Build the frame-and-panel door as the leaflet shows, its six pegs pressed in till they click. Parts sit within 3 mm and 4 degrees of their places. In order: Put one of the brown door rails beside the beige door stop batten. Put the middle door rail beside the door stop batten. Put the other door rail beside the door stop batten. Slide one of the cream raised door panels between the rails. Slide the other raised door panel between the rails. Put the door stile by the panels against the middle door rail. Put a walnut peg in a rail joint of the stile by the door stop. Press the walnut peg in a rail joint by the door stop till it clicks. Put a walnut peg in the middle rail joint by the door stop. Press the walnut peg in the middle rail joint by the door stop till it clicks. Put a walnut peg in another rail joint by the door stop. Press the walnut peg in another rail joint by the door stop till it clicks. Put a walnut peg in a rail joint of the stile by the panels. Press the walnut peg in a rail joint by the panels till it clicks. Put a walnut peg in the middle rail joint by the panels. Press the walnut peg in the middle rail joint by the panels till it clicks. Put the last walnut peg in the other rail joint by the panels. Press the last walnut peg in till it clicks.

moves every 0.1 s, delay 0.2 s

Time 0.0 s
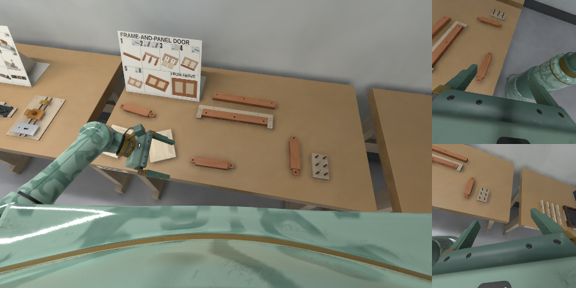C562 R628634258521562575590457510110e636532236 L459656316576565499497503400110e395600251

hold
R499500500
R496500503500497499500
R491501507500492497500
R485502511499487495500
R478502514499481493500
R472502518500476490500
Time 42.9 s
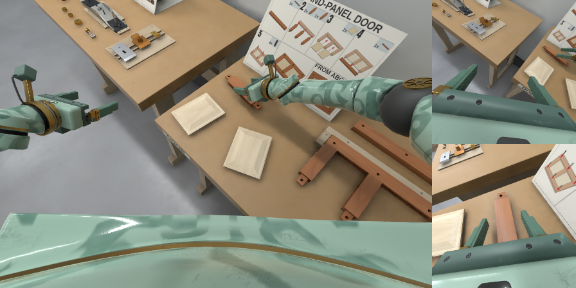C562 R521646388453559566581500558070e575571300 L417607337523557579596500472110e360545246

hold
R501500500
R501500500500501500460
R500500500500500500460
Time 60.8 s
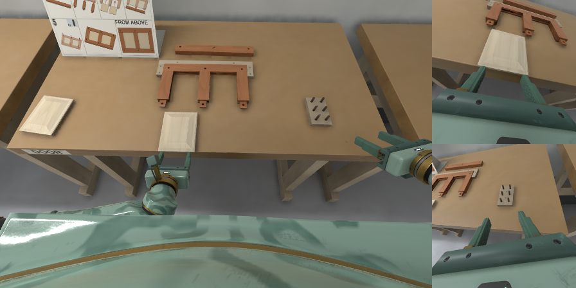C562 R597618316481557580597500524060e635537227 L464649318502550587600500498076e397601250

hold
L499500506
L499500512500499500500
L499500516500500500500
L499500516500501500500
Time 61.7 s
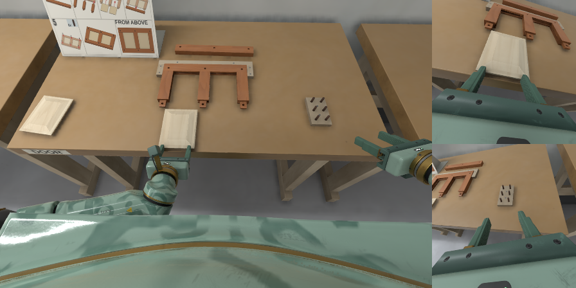C562 R597618317481557580597500524060e635537227 L464650326502550586600500497076e398600256

L500500510
hold
hold
L500500502
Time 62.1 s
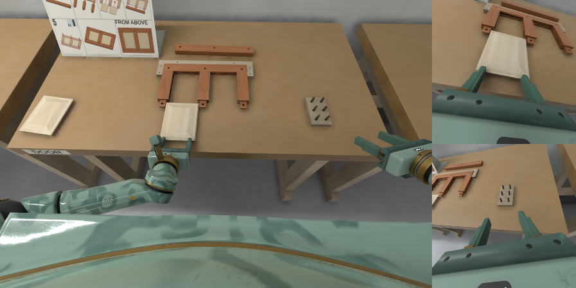C562 R597618316481557580597500524060e635537227 L464650332503550586600500497076e398600258

L499500503500501499500
L499500506
L499500508
L500500509
L501500508
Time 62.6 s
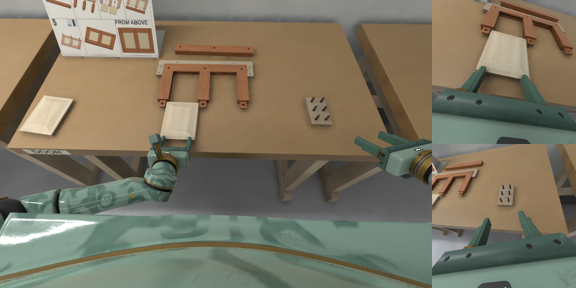C562 R597618317481557580597500524060e635537227 L463650333504550586600499496076e398599260

L500500505
hold
hold
hold
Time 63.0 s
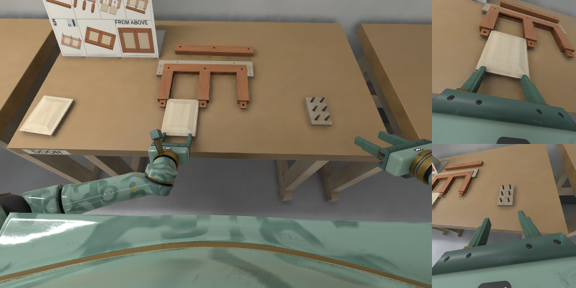C562 R597618317481557580597500524060e635537227 L463650336504550586600499496076e399599261

L501500509
L502500519
L502500524500499500500
L502500523
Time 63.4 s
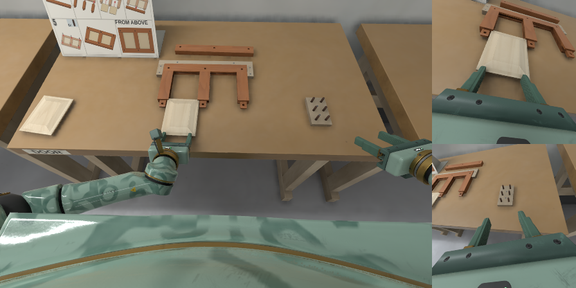C562 R597618317481557580597500524060e635537227 L464650338504550587600500496076e400599263

L502500523500499500500
L501500523
L501500524500499500500
L501500526e511495518
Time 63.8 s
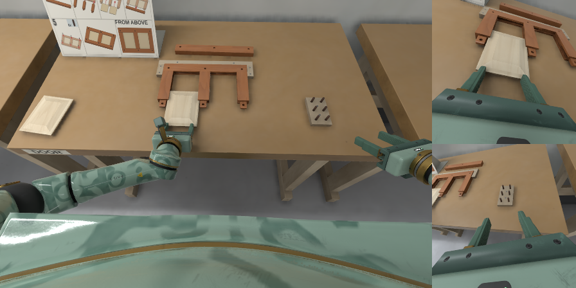C562 R597618317481557580597500524060e635537227 L464650348503550587600500497076e404598268

L501501529500499501500
L500501529
L500500529
L500500527
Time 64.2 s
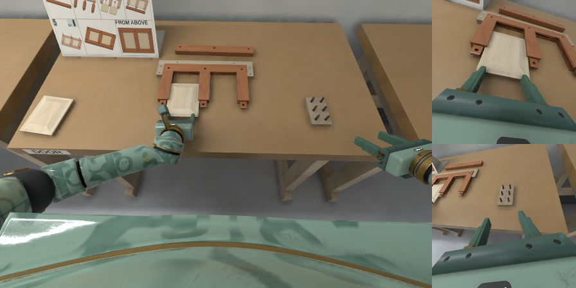C562 R597618317481557580597500524060e635537227 L465650359501550587600500499076e408596275

L500501523
L501500518
L500500513
L500501510
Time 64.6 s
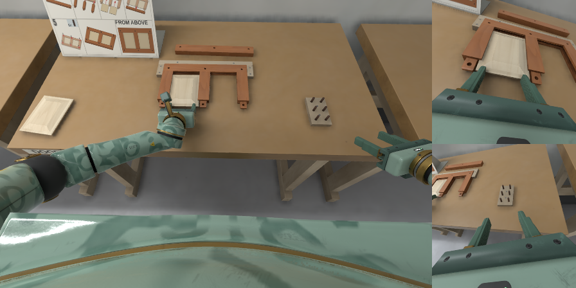C562 R597618317481557580597500524060e635537227 L465650369501550587600500499076e412594280

L500501506
hold
hold
L499493496
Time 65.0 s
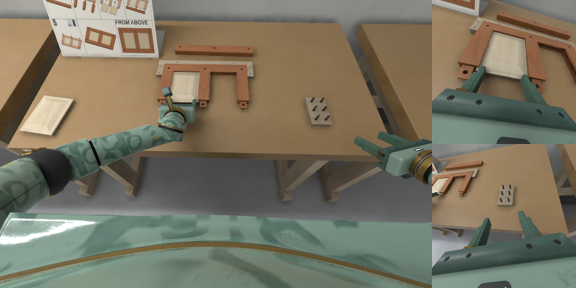C562 R597618317481557580597500524060e635537227 L465649372501550587600500499076e414594282

L499484492
L498472493
L496466496500500500480
L488469498499499500500
